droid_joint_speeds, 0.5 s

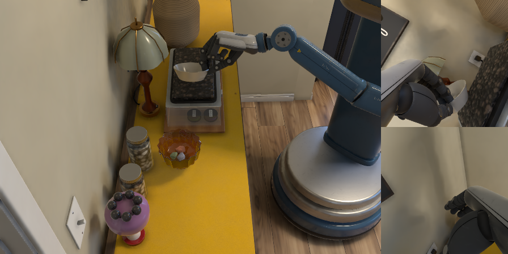R joints -11 142 6 143 -104 89 26, 525 -527 1387, 65 -39 -66, -51 -86 0, 136, tips 21 -15 175, 30 148 177, 6 149 178, -18 150 173, -40 147 146. L joints 31 2 -63 106 2 -49 2, 610 -327 1086, 57 -29 -77, -23 84 -49, 0, tips 22 -57 176, 33 -75 177, 12 -75 177, -15 -61 79, -31 -59 72. Torso joints 564. Camera 1401 446 1972, -45 -51 -73, -72 69 -4

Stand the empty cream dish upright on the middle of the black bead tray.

[0.00, 0.00, 0.00, 0.00, 0.00, 0.00, 0.00, 0.00, 0.000, 0.000, 0.000, 0.000, 0.000, 0.000, 0.000, 0.000, 0.000, 0.000, 0.000, 0.000, 0.000, 0.000, 0.000, -0.26, -0.12, 0.05, -0.09, -0.12, 0.23, 0.49, 1.00, 0.000, 0.000, 0.000, 0.000, 0.000, 0.000, 0.000, 0.000, 0.000, 0.000, 0.000, 0.000, 0.000, 0.000, 0.000, -0.001]
